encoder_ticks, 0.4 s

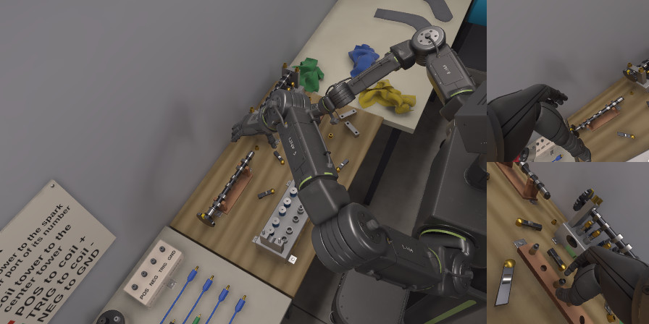R joints 104 61 -125 111 54 -41 59, 535 -255 48, 0 0 -100, 98 19 0, 14, tips 12 21 104, 13 58 106, 5 37 62, -8 34 55, -18 33 50. L joints 140 24 -119 87 104 -68 57, 565 85 374, 0 0 -100, -100 0 0, 81, tips 13 10 103, 18 -89 104, 3 -90 105, -11 -90 102, -24 -88 86. Torso joints 696. Base. Camera 275 560 1108, 33 -45 -83, -88 -46 -10
3234,2737,625,3308,2666,1586,2715,14,12,21,104,13,58,106,5,37,62,-8,34,55,-18,33,50,3644,2324,697,3042,3232,1275,2700,81,13,10,103,18,-89,104,3,-90,105,-11,-90,102,-24,-88,86,696,0,0,2048

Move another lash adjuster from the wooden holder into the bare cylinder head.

3214,2733,627,3301,2644,1595,2730,14,12,21,104,12,58,105,5,37,62,-8,34,54,-17,33,49,3644,2324,697,3042,3232,1275,2699,81,13,10,103,18,-89,104,3,-90,105,-11,-90,102,-24,-88,86,696,0,0,2048
